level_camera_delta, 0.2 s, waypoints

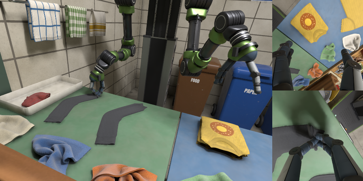R -210 453 880, 0 100 0, 84 0 54, 0, tips 0 -8 146, 12 3 147, -12 4 148. L 386 191 524, 7 98 -16, 38 -17 -91, 126, tips 0 75 145, 12 -74 147, -12 -74 147. Base. Camera 1273, 4 43 90, 100 -8 0

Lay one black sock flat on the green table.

R496492499500500500501t500513494i500490495m500489495 L500500500 B500500500
